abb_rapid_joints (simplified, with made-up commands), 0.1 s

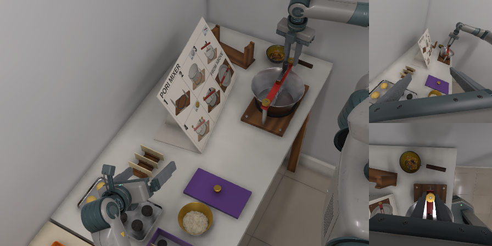R joints 99 111 -100 107 86 -90 -71, 281 -707 141, -1 0 -100, -93 38 1, 27. L joints 65 26 -42 93 -74 81 -12, 610 -14 333, -14 -84 -52, -92 -9 39, 128. Torso joints 717. Base. Camera 287 627 1448, 19 -58 -79, -97 -24 -5
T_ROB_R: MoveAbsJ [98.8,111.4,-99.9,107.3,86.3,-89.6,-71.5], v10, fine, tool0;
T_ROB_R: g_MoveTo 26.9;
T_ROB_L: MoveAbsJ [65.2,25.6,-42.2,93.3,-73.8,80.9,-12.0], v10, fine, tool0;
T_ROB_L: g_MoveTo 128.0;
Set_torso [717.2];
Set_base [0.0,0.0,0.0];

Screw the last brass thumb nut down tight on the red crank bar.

T_ROB_R: MoveAbsJ [100.4,112.1,-100.9,108.1,85.3,-89.1,-35.3], v80, fine, tool0;
T_ROB_R: g_MoveTo 0.0;
T_ROB_L: MoveAbsJ [65.1,25.6,-42.2,93.3,-73.8,80.9,-12.1], v10, fine, tool0;
Set_torso [718.3];
Set_base [0.2,0.1,0.0];
